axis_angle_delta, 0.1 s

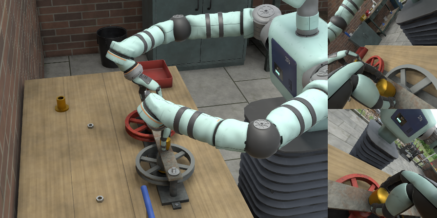R 516 -109 119, 0 0 -100, -87 50 0, 24, tips 13 21 104, 17 58 106, 3 56 105. L 515 111 117, -1 0 -100, 35 94 -1, 35, tips 13 -15 104, 18 -63 105, 3 -63 106. Base. Camera 761 1247 970, -18 -83 -53, -98 21 0

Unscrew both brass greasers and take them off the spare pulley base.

right position: 0.0 0.0 0.0; gripper: 0.9; thumb: 0.3 2.5 -0.9; index: -0.1 -2.1 -0.7; middle: 0.1 -0.7 -0.2
left position: 0.0 0.0 0.0; rotation: 0.85 -0.03 0.52 0.3; gripper: 3.2; thumb: 0.0 -0.3 0.0; index: 0.0 0.4 0.0; middle: 0.0 0.4 0.0
base: 0.0 0.0 0.0
